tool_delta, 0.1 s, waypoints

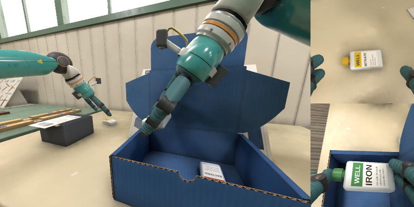R 2 61 206, -56 81 19, 24 -7 97, 82, tips 0 -50 145, 12 47 147, -12 51 146. L -253 120 502, 34 82 46, 73 7 -68, 114, tips 0 66 145, 12 -65 147, -12 -65 147. Base. Camera 998, 0 17 98, 100 0 0

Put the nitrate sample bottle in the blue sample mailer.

R496505506500500500484t500506500i500501500m500493500 L500501499500500500499t500500500i500501500m500500500 B500500500
